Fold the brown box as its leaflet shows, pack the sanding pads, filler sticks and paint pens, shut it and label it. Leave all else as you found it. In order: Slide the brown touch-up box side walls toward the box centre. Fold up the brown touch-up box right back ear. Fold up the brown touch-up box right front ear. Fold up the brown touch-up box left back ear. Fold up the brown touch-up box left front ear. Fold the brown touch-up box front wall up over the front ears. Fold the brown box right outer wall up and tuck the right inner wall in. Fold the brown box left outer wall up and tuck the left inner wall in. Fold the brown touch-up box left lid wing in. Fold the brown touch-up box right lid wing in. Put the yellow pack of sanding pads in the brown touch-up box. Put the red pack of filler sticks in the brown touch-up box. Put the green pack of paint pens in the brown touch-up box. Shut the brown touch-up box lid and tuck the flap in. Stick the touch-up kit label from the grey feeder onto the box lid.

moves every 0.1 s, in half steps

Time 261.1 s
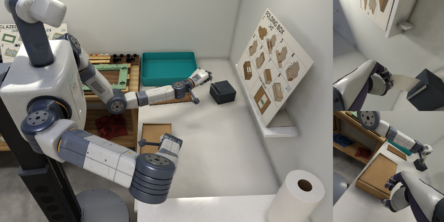C544 R499737427491600501506499600030t515524625i524569625m507569625r490540566l478539559e492642336 L560724546553555565441579481000t514459624i523447625m506447624r490457556l478459551e439719492

L423484409502508501500t501491497i499505498e400540514
L423498399500510500500e401530539
L422506393500510500500m500505498e408520554
L421506392500510500500e418508564
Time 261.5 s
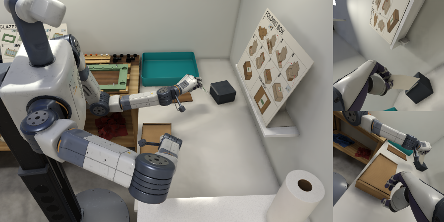C544 R499737427491600501506499600030t515524625i524569625m507569625r490540566l478539559e492642336 L544722526557554561440579486000t515458623i523447625m506447624r490458556l478459551e419725497

L421504395502510501500e432500562
L418506395502510501500e436502530
L418506395500510500500e435508494
L421504395500510500500e439506485
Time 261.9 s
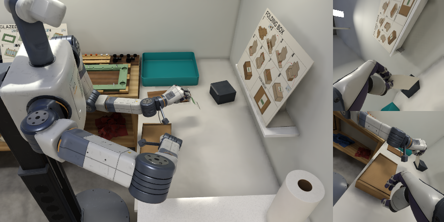C544 R499737427491600501506500600030t515524625i524569625m507569625r490540566l478539559e492642336 L527722504562555557439579490000t515459624i523447625m506447625r490457556l478459551e405726503

L421504395500510500500e451500499
L421504395500510500500e450500493
L420504396500510500500e453502483
L420504393500510500500e464500491
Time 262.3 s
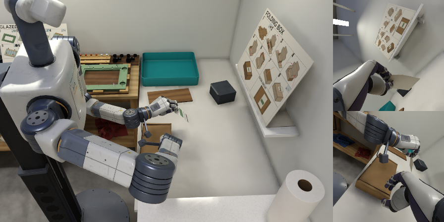C544 R499737427492600501506500600030t515524625i524569625m507569625r490540566l478539559e492642336 L513723484565555553439579494000t515459624i523447625m506447625r490458556l478459551e394727501

L421504395501510498500e468498489
L420504396503510500500e463498475
L420504396502510501500
L429504408500510500500
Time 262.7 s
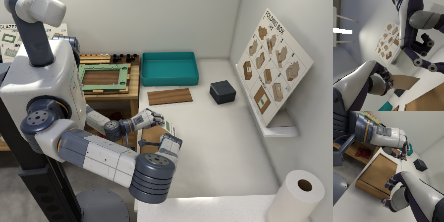C544 R499737427492600501506500600030t515524625i524569625m507569625r490540566l478539559e492642336 L494723460569554548438579500000t515459624i523447625m506447625r490458556l478459551e387726496

L460502446
L487502483i500504499
Lt500493498i500503500m499504498
Lt500495498
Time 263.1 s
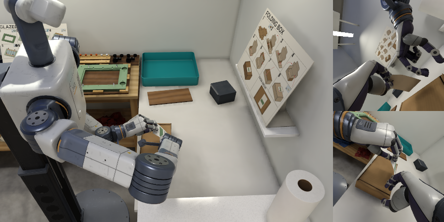C544 R499737427492600501506500600030t515524625i524569625m507569625r490540566l478539559e492642336 L489724453570554546439579501000t515459624i524447625m506447625r490458556l478459551e384726493

Li499502499
Lm500503498
Lt500494498
R500500500
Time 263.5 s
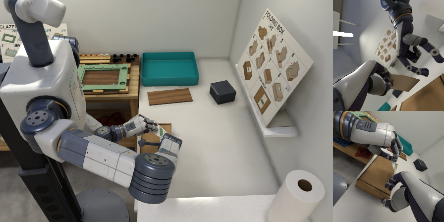C544 R499737427492600501506500600030t515524625i524569625m507569625r490540566l478539559e492642336 L489724453570554546439579501000t514459623i524447625m506448624r490458556l478459551e384726493

hold
hold
L496506499504504501500
L491512498509508502500
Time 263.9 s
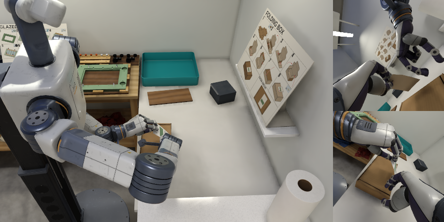C544 R499737427492600501506500600030t515524625i524569625m507569625r490540566l478539559e492642336 L489724453571554546439579501000t514459623i524447625m506447624r490458556l478459551e384726494

L488516499510508500500
L490520500510506500500
R500502507 L491530498506504499500
R499504514e504516505 L491538498e498498506
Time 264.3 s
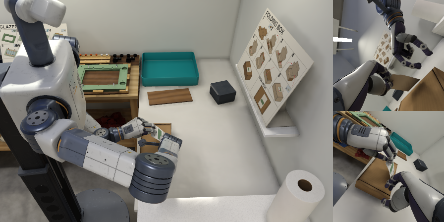C544 R499737427492600501506500600030t515524625i524569625m507569625r490540566l478539559e492642337 L487728453573551546439578510000t514459623i524447625m506447624r490458556l478459551e383725498

R500506517 L487542500e497498510
R501508516 L482544501
R501508518 L477540501
R500506520 L474540501
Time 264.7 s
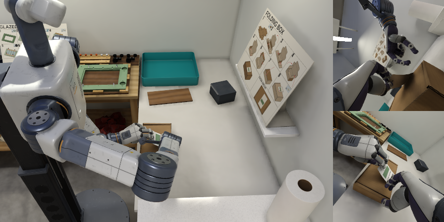C544 R499739431492600501506500600030t515524625i524569625m507569625r490540566l478539559e493645339 L483737453573551545439579510000t514459623i524447625m506447624r490458556l478459551e382725500

R500506517 L474542501
R501506516 L478540499
R500504510 L487524500
hold
